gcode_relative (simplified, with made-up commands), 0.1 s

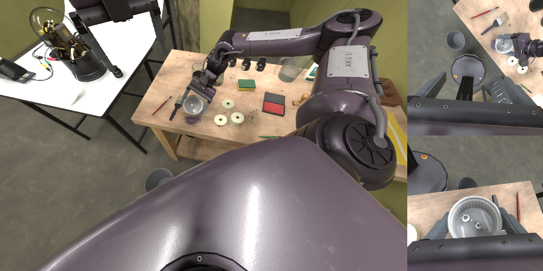R 485 -203 82, -4 62 -78, 77 52 37, 88. L 439 -64 393, 0 0 -100, 0 -100 0, 110. Camera 110 -36 577, 39 -24 -89, -52 -85 0

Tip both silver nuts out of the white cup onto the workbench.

T1 G91 G1 X6.0 Y-5.9 Z1.0 A-1.2 B-2.3 C2.7 S78.5
